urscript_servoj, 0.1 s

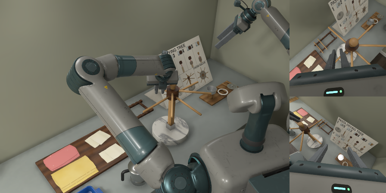R joints 98 47 -61 75 -79 90 -20, 734 -310 415, 37 49 -79, 80 -60 0, 85. L joints 129 28 -113 119 -93 61 75, 609 61 297, 50 -15 -85, -29 -96 -1, 18. Torso joints 653. Base. Camera -448 525 1156, 74 -27 -61, -35 -94 -1
servoj([1.7137, 0.8271, -1.0581, 1.3130, -1.3767, 1.5786, -0.3477]) # right
rq_move(87) # right
servoj([2.2497, 0.4899, -1.9771, 2.0693, -1.6183, 1.0667, 1.3037]) # left
rq_move(220) # left
set_torso([0.653])
set_base([0.000, 0.000, 0.0000])

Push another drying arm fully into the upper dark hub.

servoj([1.7135, 0.8279, -1.0578, 1.3141, -1.3763, 1.5785, -0.3474]) # right
servoj([2.1755, 0.4776, -2.0480, 1.9941, -1.7441, 1.0609, 1.4019]) # left
set_base([0.000, 0.000, -0.0001])
